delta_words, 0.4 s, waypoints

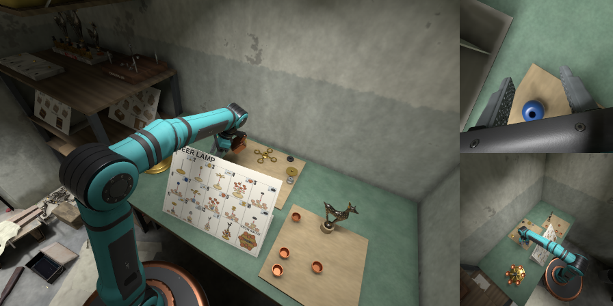R -59 693 740, -41 91 -8, -20 0 98, 56. Camera 805, 2 67 74, 100 -2 0

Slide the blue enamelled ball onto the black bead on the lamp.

R right 65 down 34 near 14 tipright 1
